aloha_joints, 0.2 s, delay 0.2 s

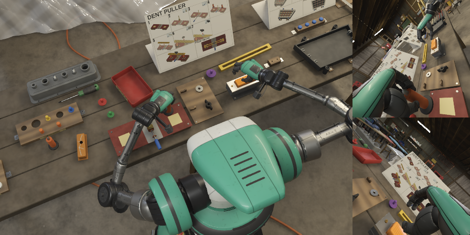R joints 51 104 -57 128 67 -18 23, 466 -328 158, 39 7 -92, 85 36 39, 32, tips 15 23 125, 24 70 125, 6 70 125, -10 41 66, -22 39 60. L joints 40 33 -28 127 57 -76 -6, 443 31 192, 27 -19 -94, -45 84 -30, 20, tips 16 -29 124, 21 -64 126, 4 -64 125, -12 -58 122, -28 -60 109. Torso joints 292. Base. Camera -242 297 1519, 42 -18 -89, -41 -91 0
[0.694, 0.572, -0.486, 2.222, 1.001, -1.335, -0.104, 0.21, 0.016, -0.029, 0.124, 0.021, -0.064, 0.126, 0.004, -0.064, 0.125, -0.012, -0.058, 0.122, -0.028, -0.060, 0.109, 0.882, 1.818, -1.002, 2.237, 1.166, -0.308, 0.394, 0.33, 0.015, 0.023, 0.125, 0.024, 0.070, 0.125, 0.006, 0.070, 0.125, -0.010, 0.041, 0.066, -0.022, 0.039, 0.060, 0.292, 0.000, 0.000, 0.000]

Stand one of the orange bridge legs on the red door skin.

[0.551, 0.556, -0.593, 2.154, 0.917, -1.150, -0.231, 0.06, 0.017, -0.046, 0.119, 0.021, -0.053, 0.122, 0.005, -0.059, 0.123, -0.012, -0.059, 0.122, -0.028, -0.061, 0.109, 0.881, 1.819, -1.002, 2.237, 1.167, -0.306, 0.392, 0.33, 0.015, 0.023, 0.125, 0.024, 0.070, 0.125, 0.006, 0.069, 0.125, -0.010, 0.041, 0.066, -0.021, 0.039, 0.060, 0.292, 0.000, 0.000, 0.000]
